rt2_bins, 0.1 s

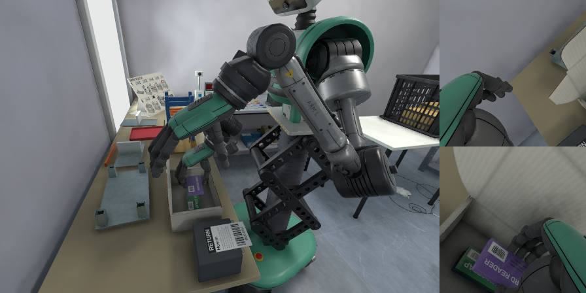R 394 241 92, 2 -1 -100, 98 18 2, 44, tips 16 17 124, 21 77 125, 4 77 125, -12 76 121, -27 73 110. L 382 449 301, 0 0 -100, -100 0 0, 96, tips 15 12 123, 21 -106 124, 4 -106 125, -13 -107 122, -28 -104 102. Base. Camera 361 753 501, -7 -88 -47, -100 6 4

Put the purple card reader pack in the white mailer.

0 129 129 119 128 128 128 177 128 128 128 128 128 128 128 128 128 128 128 128 128 128 128 128 128 128 128 128 128 0 128 128 128 128 128 128 128 128 128 128 128 128 128 128 128 128 128 128
